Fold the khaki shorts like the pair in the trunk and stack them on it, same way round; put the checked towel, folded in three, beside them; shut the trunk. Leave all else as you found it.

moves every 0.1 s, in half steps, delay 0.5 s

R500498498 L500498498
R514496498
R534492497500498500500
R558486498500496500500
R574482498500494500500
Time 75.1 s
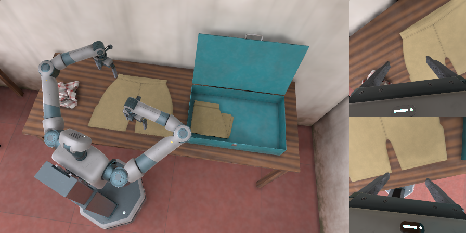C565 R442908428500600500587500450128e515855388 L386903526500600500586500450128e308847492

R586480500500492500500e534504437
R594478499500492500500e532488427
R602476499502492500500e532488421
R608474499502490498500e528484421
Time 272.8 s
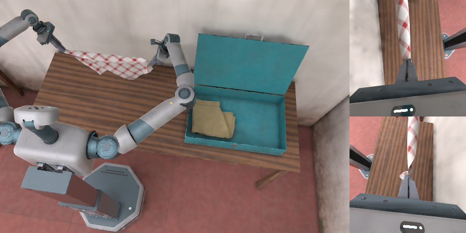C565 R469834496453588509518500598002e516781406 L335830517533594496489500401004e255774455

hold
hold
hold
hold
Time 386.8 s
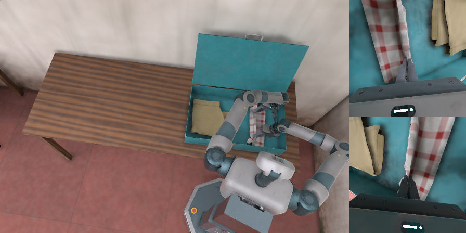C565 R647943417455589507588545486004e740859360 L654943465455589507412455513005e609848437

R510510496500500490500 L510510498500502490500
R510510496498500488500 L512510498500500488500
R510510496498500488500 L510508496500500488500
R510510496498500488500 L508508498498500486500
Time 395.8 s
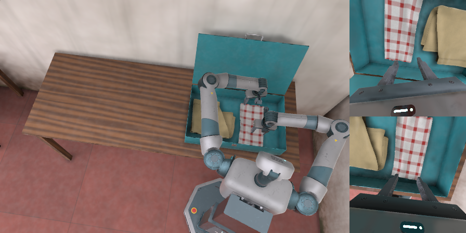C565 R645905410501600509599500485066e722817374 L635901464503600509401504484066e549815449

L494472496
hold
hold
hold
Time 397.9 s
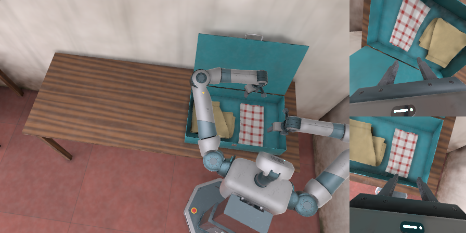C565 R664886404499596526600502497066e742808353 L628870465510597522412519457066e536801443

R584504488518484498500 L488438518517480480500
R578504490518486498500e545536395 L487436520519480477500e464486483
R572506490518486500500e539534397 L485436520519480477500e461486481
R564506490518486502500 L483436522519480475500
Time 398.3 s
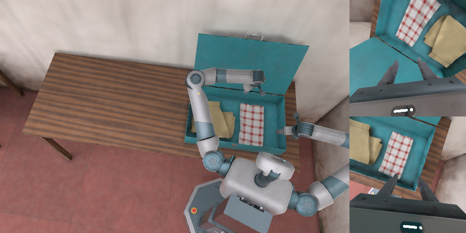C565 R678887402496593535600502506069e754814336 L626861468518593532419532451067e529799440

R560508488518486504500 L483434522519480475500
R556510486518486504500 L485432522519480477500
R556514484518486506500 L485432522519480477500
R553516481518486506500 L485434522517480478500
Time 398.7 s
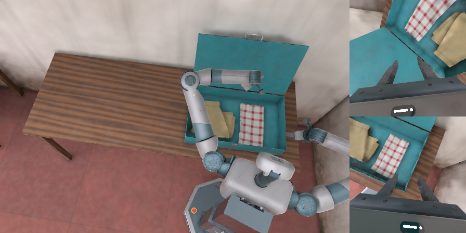C565 R692888401493589544599500515069e763820319 L624851472525586544430547447069e522797437

R553518479518486506500 L483434520517480478500
R551518477518484506500 L483436520517482478500
R549520477518484506500 L483438520519482479500e484492488
R547520477516486506500 L483440520517482480500e486492488
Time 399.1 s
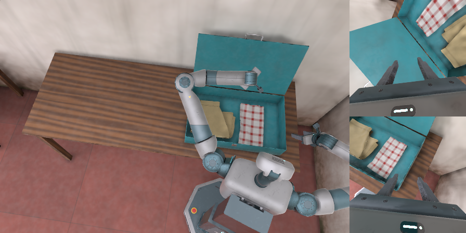C565 R701889399487584552597501523069e767827301 L621841476530577556443562446069e516796434

R543522477516486506500 L484440518517482480500e490490490
R539520475516486506500 L484444516515484480500
R535520477518484506500 L484448516516484482500
R533516477518486506500 L484452514514486484500
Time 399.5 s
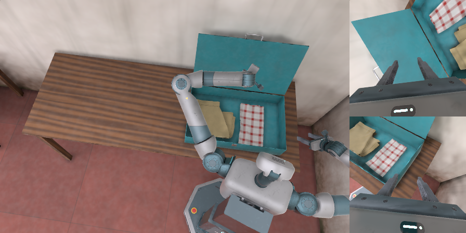C565 R710893396479578559595502532069e769834284 L619830479532567567457573447069e512796432

R529514479518486506500 L486454512514486486500
R526512483518486506500 L486458510512488488500
R522510485516486506500 L488464510510490488500
R514504492512490504500 L492476506
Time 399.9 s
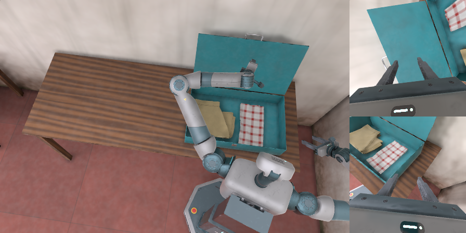C565 R717897392471572563592502540069e767838271 L617821483533557576471582451069e510794431

L494486504504496496500
L496494500502498498500
hold
hold
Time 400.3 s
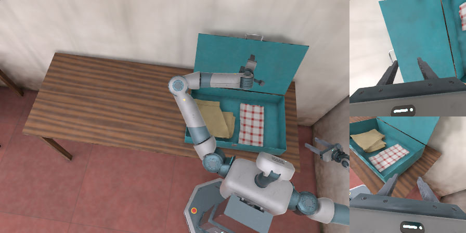C565 R722899390463564568588501548069e766841262 L615814485531549582481587455069e510794430

hold
hold
hold
R496498500 L494500500
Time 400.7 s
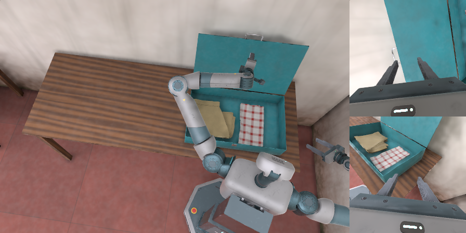C565 R723899389461562568587500550069e765841261 L614813485531547583484588456069e509794430

L494500502
hold
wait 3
L500496508496498500500
L502494518494498502496
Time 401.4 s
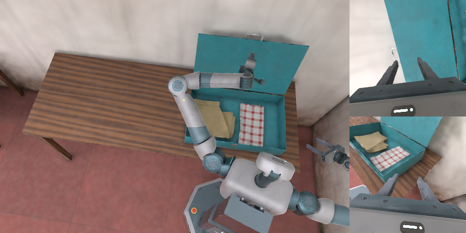C565 R723899389461562568587500549069e765841261 L614813485531547583484588456069e509794430

L507492530490496502500
L511492536488494504493
L513488540486494504500e540478507
L513488544484492504497e544476507
L513486548482492504500
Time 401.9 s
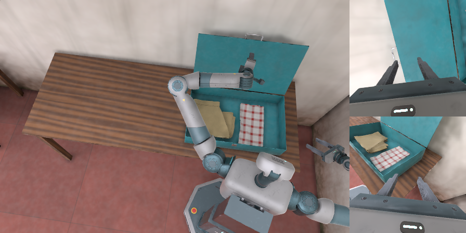C565 R723899389461562568587500550069e765841261 L614813486530548583484588455069e510794430

L513486552482492504500
L513486554480492505500
L514486556482492504495
L514484556480492505500
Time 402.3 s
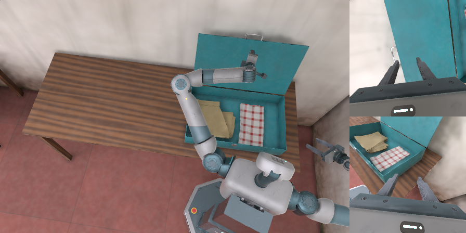C565 R723899389461562568587500549069e765841261 L616812493527554580483584448059e516791431

L516484556482492504496
L516484556482492504500
L515484554482492504500
L513486552482492504500e588484506
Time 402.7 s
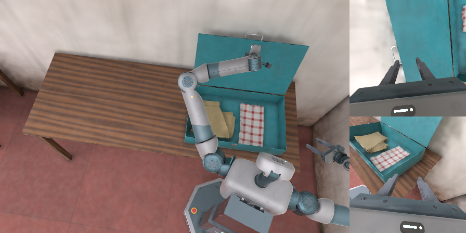C565 R723899389461562568587500549069e765841261 L619810502521564574484577438054e525788433

L513486548484492504495
L511486544486492504500
L509486540486494504497
L509488536488494504500
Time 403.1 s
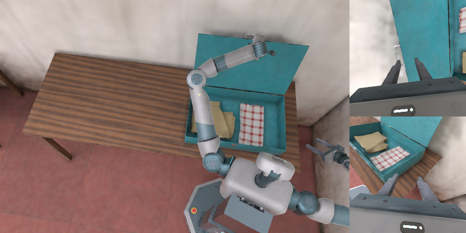C565 R723899389461562568587500549069e765841261 L621807511516572567485569429050e537786435

L507490532490496504500
L505494520494496502500
hold
hold
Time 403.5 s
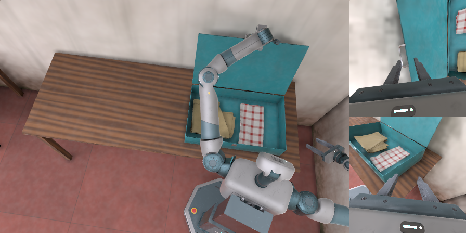C565 R723899389461562568587500549069e765841261 L624806519512579560486561422042e551784436

hold
hold
hold
L498506506
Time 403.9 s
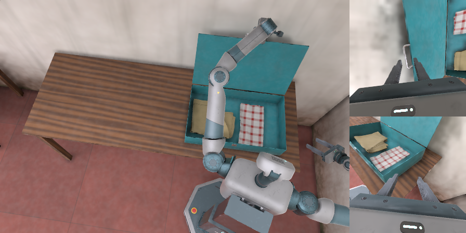C565 R723899389461562568587500549069e765841261 L626804524509583555487555418042e561783436

L500514512500500500496
L501524520
L503530524
L501530524
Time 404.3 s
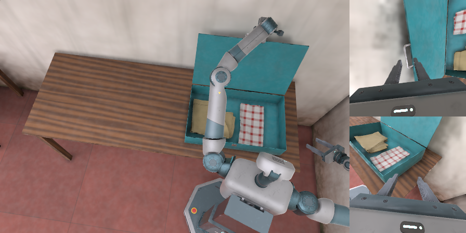C565 R723899389461562568587500550069e765841261 L625804524508583555487556418042e561783436

L501528524502500500495
L501526520
L500526516
L498522514
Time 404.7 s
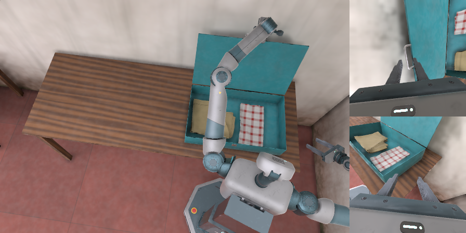C565 R723899389461562568587500549069e765841261 L626807527508583555487556418038e563786437

L498520512500500498495
L498516510
L498512508
hold
